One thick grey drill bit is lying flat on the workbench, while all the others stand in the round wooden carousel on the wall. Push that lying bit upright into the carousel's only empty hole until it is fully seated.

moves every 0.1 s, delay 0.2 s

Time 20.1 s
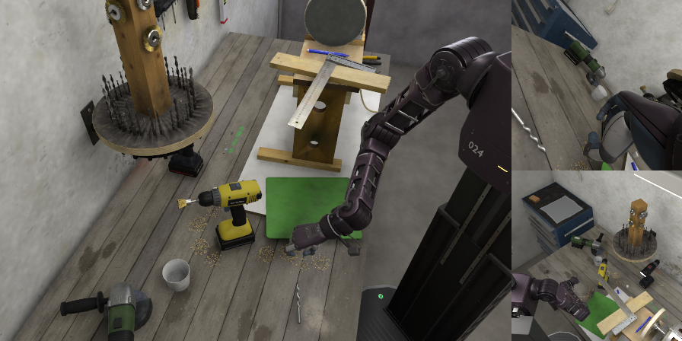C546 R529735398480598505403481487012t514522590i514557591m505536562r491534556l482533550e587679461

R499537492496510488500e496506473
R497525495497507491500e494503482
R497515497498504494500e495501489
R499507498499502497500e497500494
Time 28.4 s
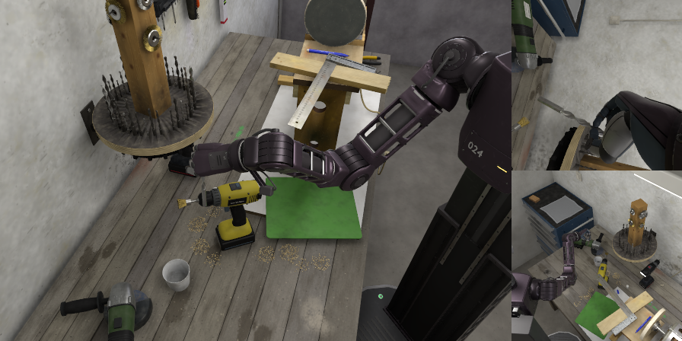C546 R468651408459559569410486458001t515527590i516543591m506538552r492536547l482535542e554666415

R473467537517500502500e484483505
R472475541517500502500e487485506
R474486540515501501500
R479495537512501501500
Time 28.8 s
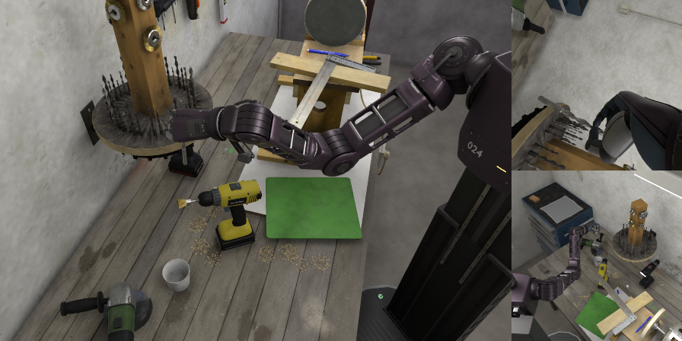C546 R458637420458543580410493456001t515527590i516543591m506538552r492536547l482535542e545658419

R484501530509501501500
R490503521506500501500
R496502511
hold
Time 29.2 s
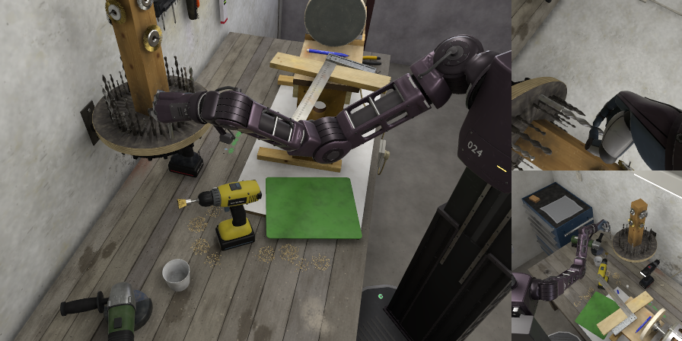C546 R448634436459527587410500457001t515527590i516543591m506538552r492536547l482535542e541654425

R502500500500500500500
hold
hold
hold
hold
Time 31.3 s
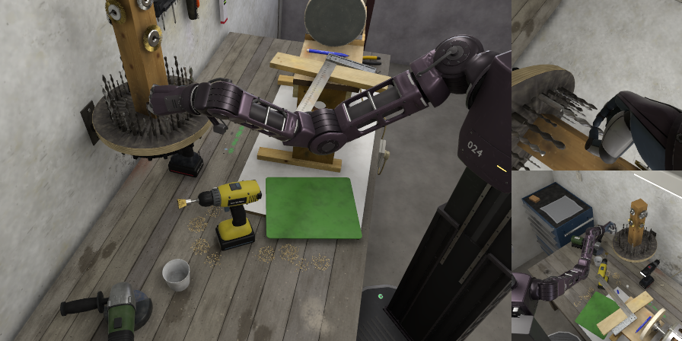C546 R444638447460531586410502457001t515527590i516543591m506538552r492536547l482535542e540653432

R499503504
R501504502
hold
hold
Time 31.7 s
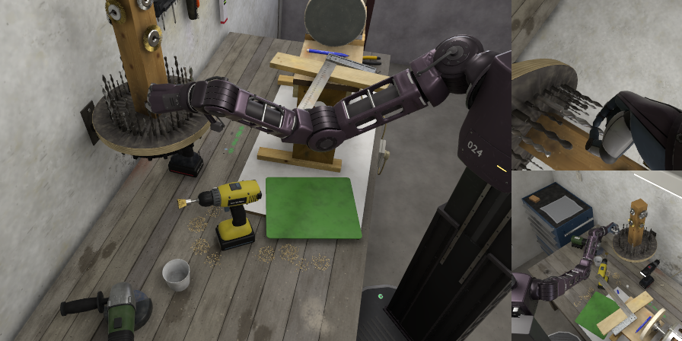C546 R442640450459532586410502457001t514527590i516543591m506538552r492536547l482535542e540652434

hold
R500499499
R499499499
hold
R501500500
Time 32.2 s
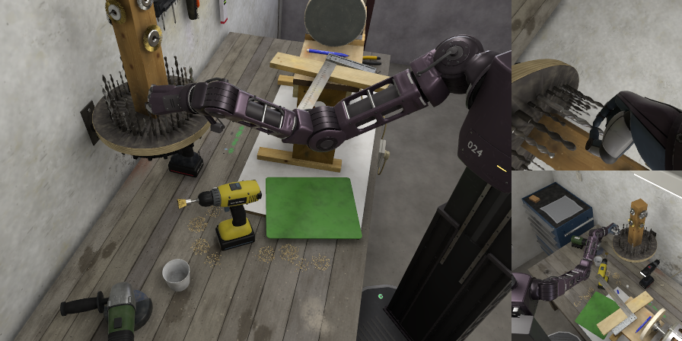C546 R442641450459532586410502457001t514527590i516543591m506538552r492536547l482535542e540652434

R502501500
R502501500
R502501499
R502502499
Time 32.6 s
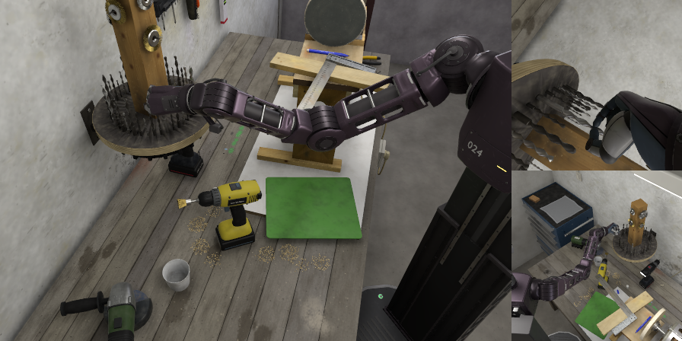C546 R442641450459532586410502457001t514527590i516543591m506538552r492536547l482535542e540652434

hold
hold
hold
R502500500
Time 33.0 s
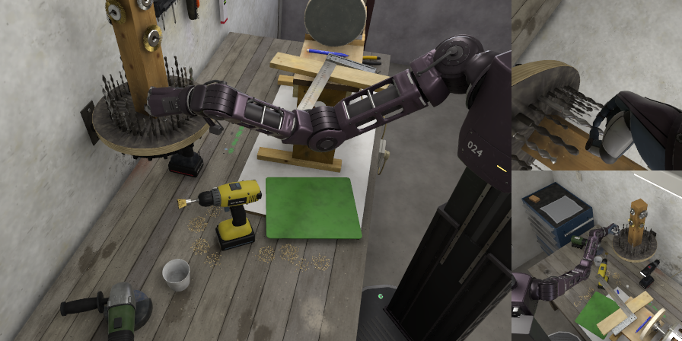C546 R442642450459532586410502457001t514527590i516543591m506538552r492536547l482535542e540653434

R502501500
R503504499
R503505499501500501500
R503506499
R503506499
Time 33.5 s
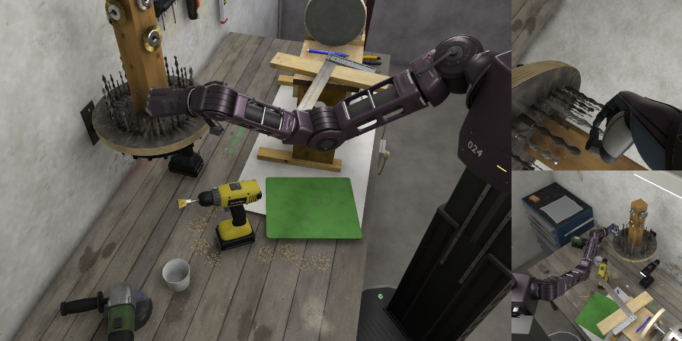C546 R442643450459532586410502457001t514527590i516543591m506538552r492536547l482535542e540653434

R503505499500500501500
hold
R502501500
hold
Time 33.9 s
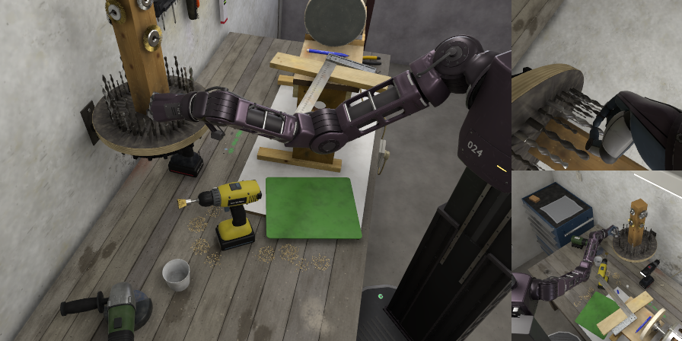C546 R442646450459531586410501457001t514527590i516543591m506538552r492536547l482535542e542655434

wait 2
Rt500501500i500497498
Rt501500500i500499500
Rt500498500i500502500
Rt500495500i499504500
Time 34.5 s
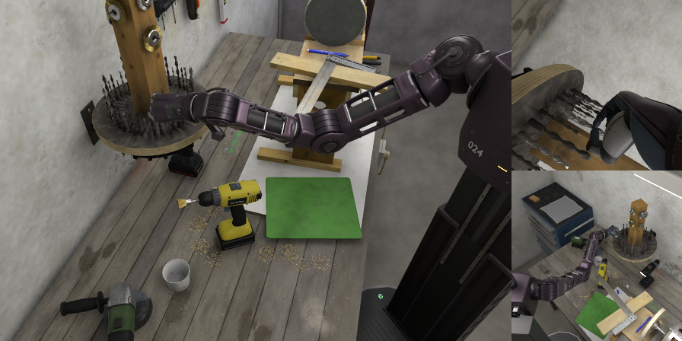C546 R443646450459530586410501457001t513527590i516543591m506538552r492536547l482535542e542655434

Rt500494500i499510500m500500502r500500501l500500501
Rt501498500m500499506r500497503l500498504
Rt501503500m500499507r500499505l500499503
Rm500499506r500499503l501498504
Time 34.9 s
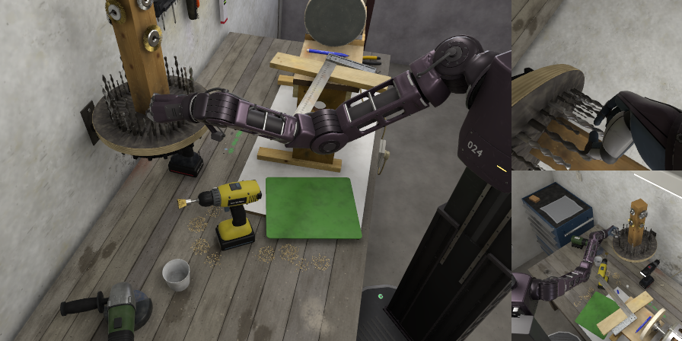C546 R442647450459530586410501457008t513522590i515548591m506538553r492536547l481535543e542655434

R502498499m500500504r500500502l500500503
R503498497r500500502
R504497495l500500501
R506497492m500500501r500500502l500500501
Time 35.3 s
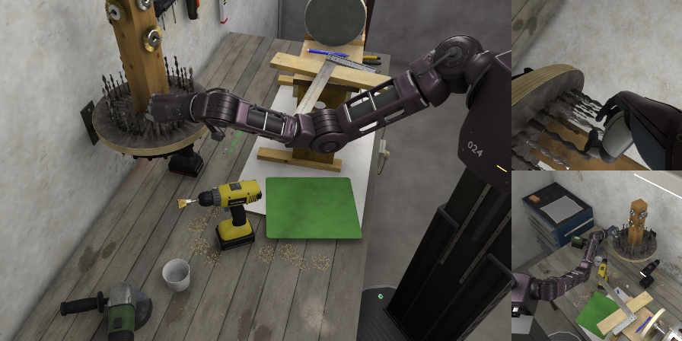C546 R442646450459530586410501457007t514525590i515554592m506536561r492534552l482533547e542655434

R507495489r500500503l501499502
R509494485
R510492482
R511491481
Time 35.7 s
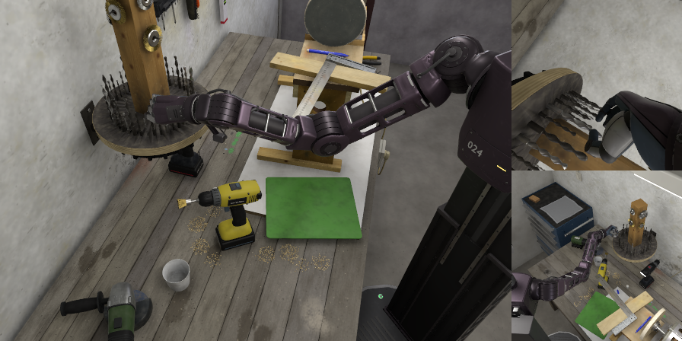C546 R444646447459530586410501457007t514525590i515554592m506536562r492534554l482533549e542656433

R510491483
R508492486
R505494491
hold
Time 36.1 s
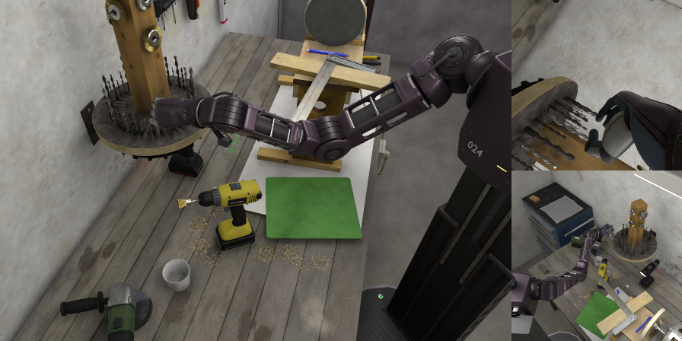C546 R447643440459530586410501457007t514525590i515554592m506536562r492534556l482533550e543657429

hold
R502499500
hold
hold
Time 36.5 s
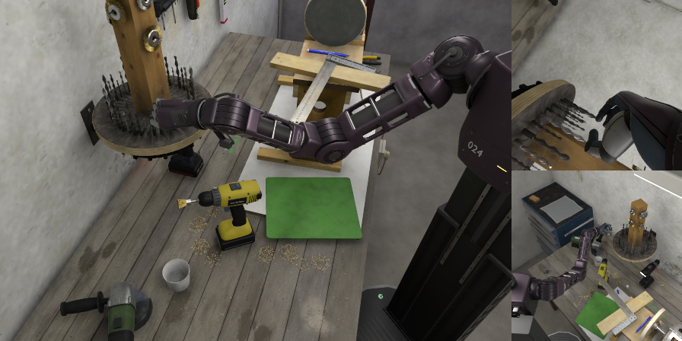C546 R448641438459530586410501457007t514525590i515554592m506536562r492534556l482533550e543657428

hold
hold
Rt506503502i499506503m499500503
Rt526515501i499522508m499504520r500499510l500499503
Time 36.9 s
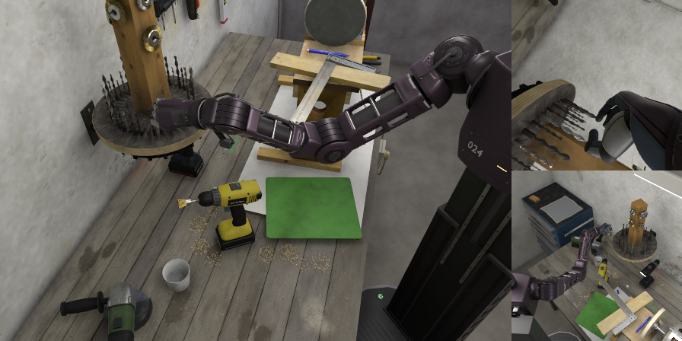C546 R448641438459530586410501457007t514525590i515554592m506536562r492534556l482533550e543657428

Rt538530493i501550501m498536542r497513535l498503519
Rt533542480i507553491m498580528r494553543l491528536
Rt512546472i507541483m497585502r493582519l487560525
Rt493536477i507519487m502556481r496573491l486566501
